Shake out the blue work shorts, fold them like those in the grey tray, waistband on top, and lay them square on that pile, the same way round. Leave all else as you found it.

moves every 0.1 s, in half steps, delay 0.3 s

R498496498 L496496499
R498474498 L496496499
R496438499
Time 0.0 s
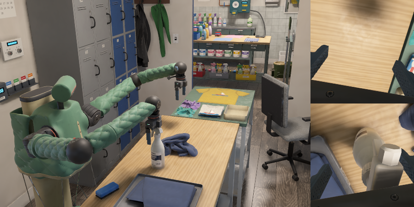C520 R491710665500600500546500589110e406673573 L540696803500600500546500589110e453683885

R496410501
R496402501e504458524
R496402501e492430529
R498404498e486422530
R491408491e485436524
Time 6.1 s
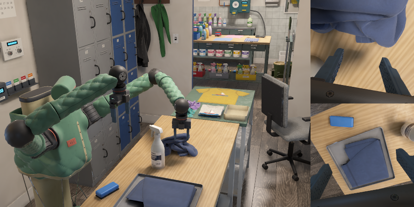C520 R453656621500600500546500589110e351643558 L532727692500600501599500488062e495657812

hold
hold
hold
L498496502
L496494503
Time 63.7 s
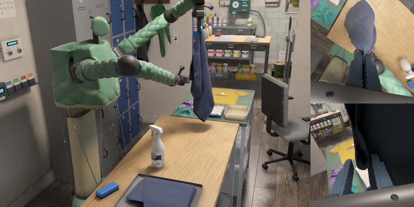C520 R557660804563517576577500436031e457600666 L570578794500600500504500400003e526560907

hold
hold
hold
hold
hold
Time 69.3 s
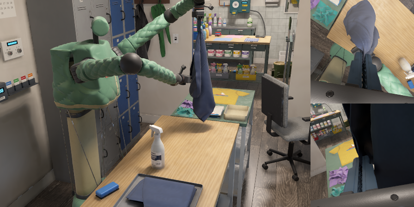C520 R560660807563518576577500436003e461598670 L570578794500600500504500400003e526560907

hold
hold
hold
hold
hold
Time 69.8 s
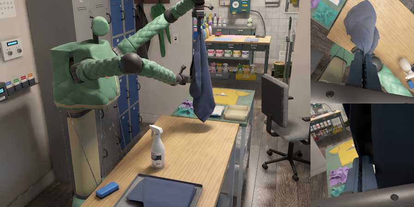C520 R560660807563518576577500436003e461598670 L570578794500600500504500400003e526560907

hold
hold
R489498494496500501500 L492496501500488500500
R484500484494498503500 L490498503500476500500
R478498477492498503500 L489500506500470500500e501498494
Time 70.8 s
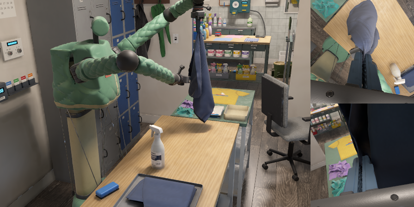C520 R556661802561523576578499437003e457594668 L568579795500600500526500404003e525559909

R468496464487496508500 L485504508500468500500e499500496
R468494460487496508500 L483504509500468500500e500500498
R466492461487496508500 L481504509500468500500e500500498
R466492459485496508500 L483502511500468500500
R465490457485496508500 L484504513500468500500
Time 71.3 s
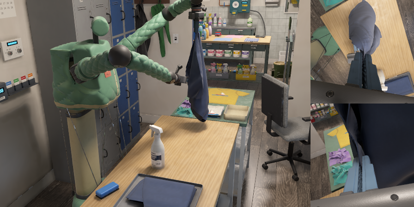C520 R549661793558534574579497439003e448587664 L565581797500600500553500415003e522557912

R465486457483496509500 L482506513500468500500
R463484457483496509500 L482506513500468500500e496496503
R464482459483496509500 L482504513500468500500e496494501
R463480457483496511500 L482504513500468500500e496496501
R465478455483496511500 L482508513500468500500e498498500
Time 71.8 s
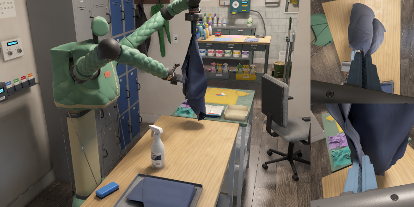C520 R541659781552548571582496443003e435577661 L561583799500600500574500433003e520556916

R465476455483496511500 L480508513500468500500e498498502
R465474457481496511500 L480506513500468500500e498498502
R465470457481496511500 L480508515500468500500e496498503
R466468461481496511500e467490493 L480506515500468500500e496496503
R468466460481496511500e470504486 L480506515500468500500e496496503
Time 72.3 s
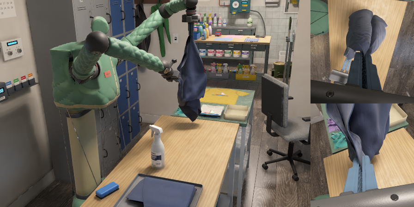C520 R532655769545562564584495446003e422568659 L557585802500600500590500457003e517553921

R468464462481494511500e475514481 L480506513500468500500e496496503
R470464462481494511500e477520481 L482508513500468500500e496498503
R470460462481496509500e481522481 L480506513500468500500e496496503
R471458466481496511500e485522482 L480508515500468500500e496496503
R471456468481496511500e492520485 L480506515500468500500e494496503
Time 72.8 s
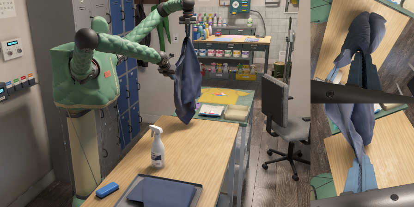C520 R524647759536575555587494450003e409564657 L552588805500600500599500484003e513551925

R474456472481494511500e497516490 L480508517500468500500e494496503
R474456474483496511500e498502498 L480506515500468500500e494494501
R476454475483496511500e499484508 L480508515500468500500e496494501
R476452477483496509500e500474514 L482506515500468500500e494496501
R479450481483496509500e503472518 L482506515500468500500e494496501
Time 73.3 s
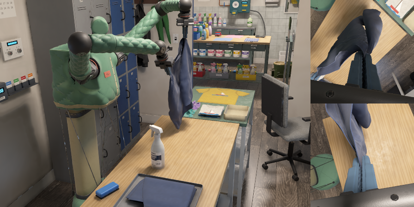C520 R518636749527586543589494455003e402567653 L548591808500600500599500513003e510549929

R479452483483496511500e507472519 L482506515500468500500e494496499
R482450485483496511500e509470521 L482506515500468500500e494494501
R482452487483496509500e509470521 L484506515500468500500e494494501
R484452488485496508500 L484506515500468502500e494494499
R484454490485496508500e518488512 L484506513500470502500e494494499
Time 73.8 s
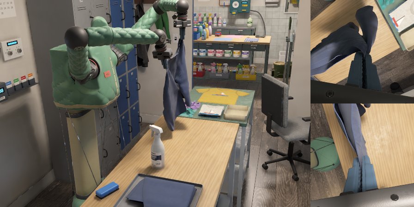C520 R512625743518593530591496458003e398561655 L543594811500600500591500540003e506547932

R485454492487496508500e525500504 L483504511500470500500e493492497
R487456492487496508500e525496506 L485504510500468500500e498494498
R489458494487496508500e520484515 L485504510500468500500e508508501
R489458496487496508500e517476522 L485504510500468500500e519520503
R490460499489498506500 L486504512500468500500e514516500
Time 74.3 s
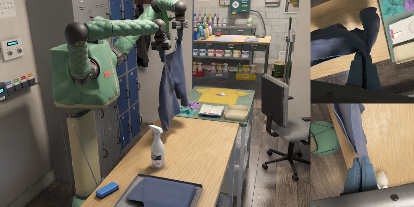C520 R509613740511598519592497462003e398556659 L540596814500600500577500564003e502544935

R490462501489498506500 L488502512500468500500e504502497
R490464501491498505500 L487502510500468500500
R492466501491498505500 L487502508500468500500e508506497
R492472501493498505500 L489502506500468500500e520518499
R494476501493498505500 L493502505500470500500e518516495
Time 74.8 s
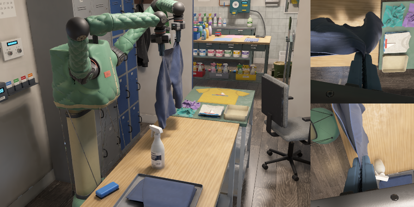C520 R507604739505600508593499464003e399551663 L537598816500600500556500583003e501545938

R498484500 L496500503500480500500
hold
hold
R494496501
hold
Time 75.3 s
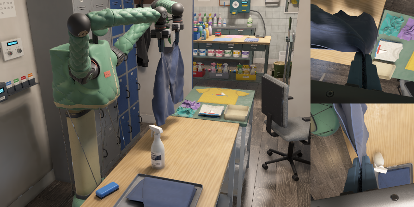C520 R506599739501600503594500465003e400547667 L536599817500600500535500594003e501547939

L496496503
L494496503
L494496501
hold
L496496501
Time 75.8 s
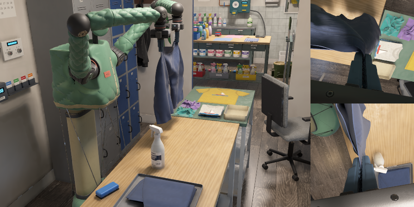C520 R506599739501600503594500465003e400547667 L535599817500600500535500594003e501547939

hold
hold
hold
hold
hold
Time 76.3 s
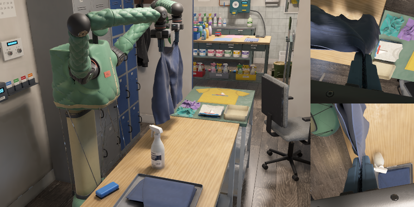C520 R506599739501600503594500465003e400547667 L535599817500600500535500594003e501547939

hold
hold
hold
hold
hold
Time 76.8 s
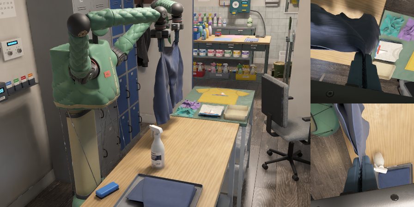C520 R506599739501600503594500465003e400547667 L535599817500600500535500594003e501547939

hold
hold
hold
hold
hold
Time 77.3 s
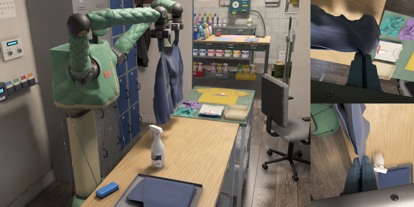C520 R506599739501600503594500465003e400547667 L535599817500600500535500594003e501547939

hold
hold
hold
hold
hold
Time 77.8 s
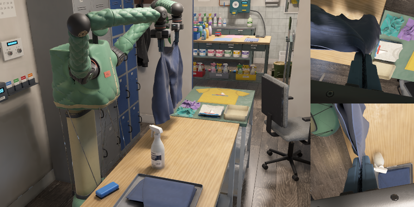C520 R506599739501600503594500465003e400547667 L535599817500600500535500594003e501547939

hold
hold
hold
hold
hold
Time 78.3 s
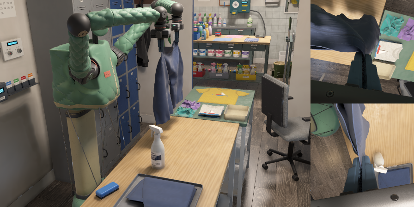C520 R506599739501600503594500465003e400547667 L535599817500600500535500594003e501547939

hold
hold
hold
hold
hold
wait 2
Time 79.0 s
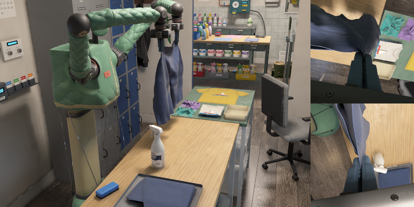C520 R506599739501600503594500465003e400547667 L535599817500600500535500594003e501547939

hold
hold
hold
hold
hold
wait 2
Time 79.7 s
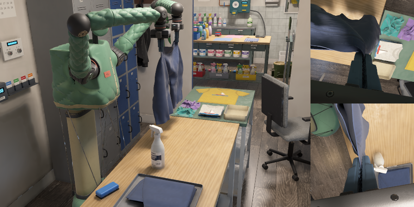C520 R506599739501600503594500465003e400547667 L535599817500600500535500594003e501547939

hold
hold
hold
hold
hold
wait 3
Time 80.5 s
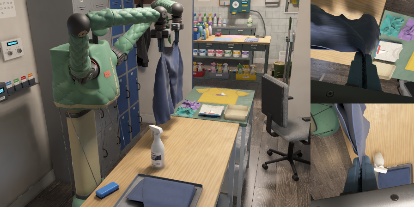C520 R506599739501600503594500465003e400547667 L535599817500600500535500594003e501547939

hold
hold
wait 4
R495496497 L499496506
R501486490 L507484509
R535428477e527486518 L542428494e509488466
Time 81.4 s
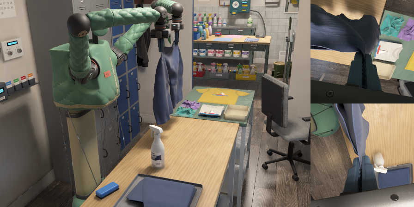C520 R506599739501600503594500465003e400547667 L535599817500600500535500594003e501547939

R566376470e549468541 L569378478e511470436
R556400480 L556402480
R513478494 L514476496
R450590518e488530471 L451590521e510528529
R397682540e465552444 L397682542e511552563
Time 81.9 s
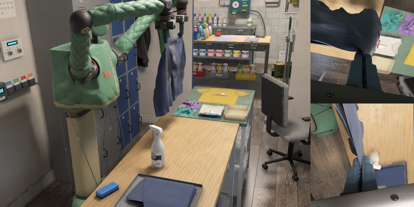C520 R515583734501600503594501465003e403544670 L545583815499600500535501594003e501544935

R395678540e472554448 L395678542e516552556
R441590523e496530474 L441590523
R511472494e521498505 L512474496
R580356470e546464540 L580358470e507464438
R609298460e562446564 L609298458e505446410
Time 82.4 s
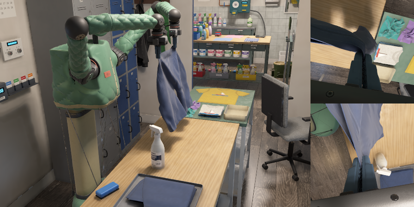C520 R499611740501600503594500465003e397550664 L530611821501600500535500594003e501550944

R575356473e548462550 L575354471e504462429
R517454493e521490517 L517452493
R442584521e486526472 L445584524e509526531
R391678540e465554442 L391678542e514552565
R391680540e474556445 L391682542e518556556
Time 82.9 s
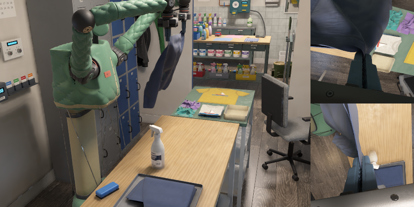C520 R517582733500600504594501465003e405543672 L547582814499600500535501594003e502543932

R443594523 L441596523e517532520
R515474494 L516474496e513496480
R582360470e544464540 L582360470e507464438
R611296459e560448564 L611298457e503448411
R575348473e550462549 L575348471e504462429
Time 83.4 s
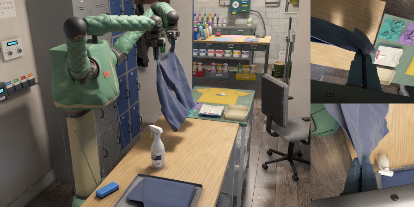C520 R499611740501600503594500465003e397551663 L529611821500600500535500594003e502551944

R513456494e520492515 L514454496e506490475
R442584521e486526472 L441584523e509526531
R391678540e465554444 L391680542e513552563
R392682538e474556445 L393682542e516556556
R441600523 L441600523e517532522
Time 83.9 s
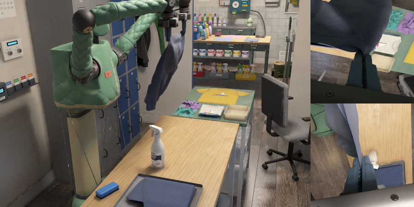C520 R516584734501600503594501465003e404542672 L546584815500600500535500594003e501543933

R487528506
L506504499
hold
hold
hold
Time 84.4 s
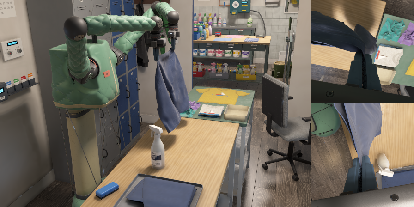C520 R499612740501600503594500465003e397550663 L529612821500600500535500594003e502551944

hold
hold
hold
hold
hold
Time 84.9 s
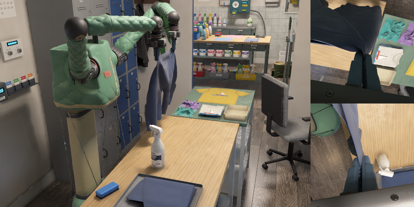C520 R499612740501600503594500465003e397551663 L529612821500600500535500594003e502551945

hold
hold
hold
hold
hold
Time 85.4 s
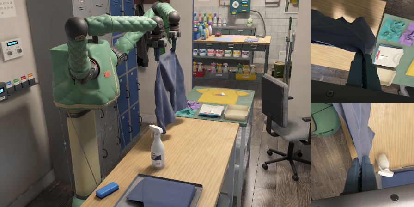C520 R500613739501600503594500465003e397551663 L530613821500600500535500594003e502551944

hold
hold
hold
hold
hold
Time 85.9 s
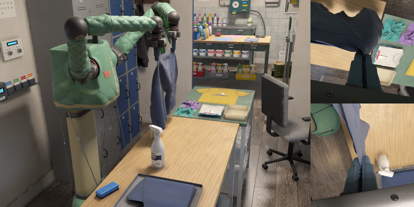C520 R499612740501600503594500465003e397551663 L530612821500600500535500594003e502551944

hold
hold
hold
hold
hold
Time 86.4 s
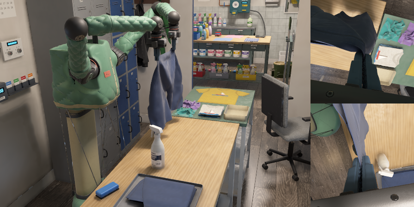C520 R499612740501600503594500465003e397551663 L530612821500600500535500594003e502551944

hold
hold
hold
hold
hold
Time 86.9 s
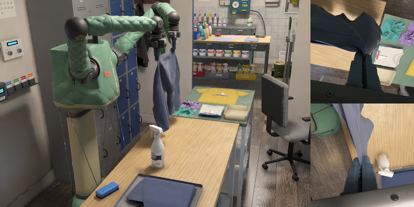C520 R500612740501600503594500465003e397551663 L530612821500600500535500594003e502551944

hold
hold
hold
hold
hold
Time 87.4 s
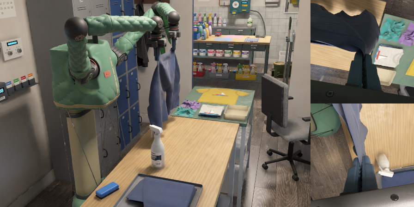C520 R499612740501600503594500465003e397551663 L530612821500600500535500594003e502551944

hold
hold
hold
hold
hold
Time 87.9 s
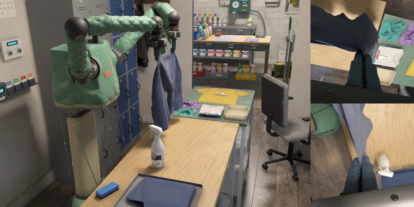C520 R499612740501600503594500465003e397551663 L530612821500600500535500594003e502551944

hold
hold
hold
hold
hold
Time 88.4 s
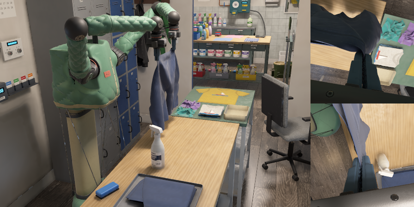C520 R499612740501600503594500465003e397551663 L530612821500600500535500594003e502551944

hold
hold
hold
hold
hold
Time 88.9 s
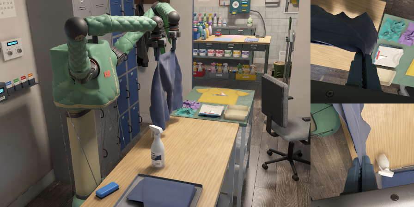C520 R499612740501600503594500465003e397551663 L530612821500600500535500594003e502551944

hold
hold
hold
hold
R469498507503500506500 L469498507503500506500
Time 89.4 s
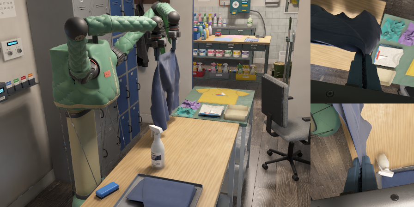C520 R499612740501600503594500465003e397551663 L530612821500600500535500594003e502551944

R439498513504500512500e497528478 L439498513506498513500
R423498515506500515500e497542468 L421498516507498517500e498498498
R425498513507500517500 L425496515507498517500e499496496
R429500513507500517500 L429500515507498517500e503498495
R431500514507498517500 L431502514507498517500e505500493
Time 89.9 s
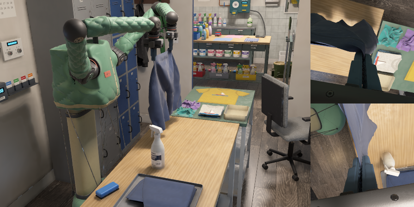C520 R492613741496600505594505465003e395553661 L522613822494600502535500594003e502551945

R435502514507500517500 L436504516507498517500e505502493
R438504515507500517500 L438504515507498517500e505502493
R440504515507500517500 L440504515507498517500
R439506513507500517500 L439504513507498517500e521520495
R437510513507500519500 L439510513509498517500e536534495
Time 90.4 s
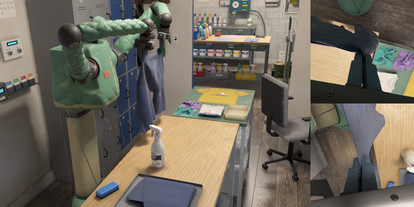C520 R475614744482598510592521466003e390558656 L505614825480598507533500594003e500550946

R437520513507500519500 L437520513509498517500
R441530513507500519500 L440530515509496519500
R443538512507500519500e502524486 L443540512509496519500
R449544512506500515500e504522487 L451546511506496515500
R461548510504500512500e508520487 L461548510506496511500
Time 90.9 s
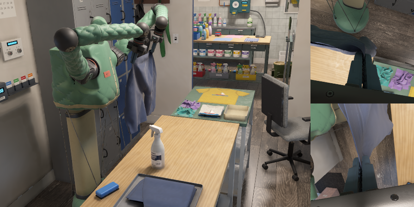C520 R460618747467593516587537467003e386563653 L490618828466593513532498595003e503554947

R471552508503500508500e514522488 L469552511
R479556509503500506500e521522491 L479556509503498506500
R485558508503500504500e523522491 L485558508503498504500
R487564508501500504500e527522492 L487564508503496504500
R489566506e527522492 L489566508
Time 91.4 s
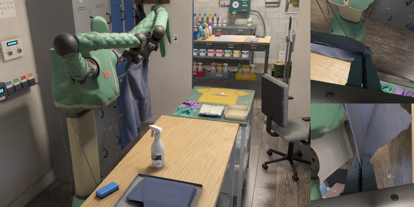C520 R449631749457588520583547469003e385568649 L479631830456588517529496596003e507557945

R490566503500500502500e527524492 L493566505502498500500
R494562503e529522494 L494564503502498500500
R498562502e534540487 L498562502502496500500e544556485
R500560500e538554480 L500562502e547562489
R504562501 L504562501e538548484
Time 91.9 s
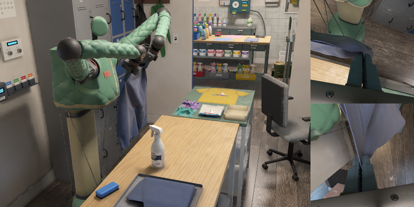C520 R447648750454587520581550470003e390574647 L477648831453587518527495596003e513562942

R506560499 L506562499500498498500e529530478
R508560499 L508562499502496498500e529528476
R510560497e536552487 L510562499e528528474
R512556496e534562485 L512556496e526528474
R508538497 L508536497e520522483
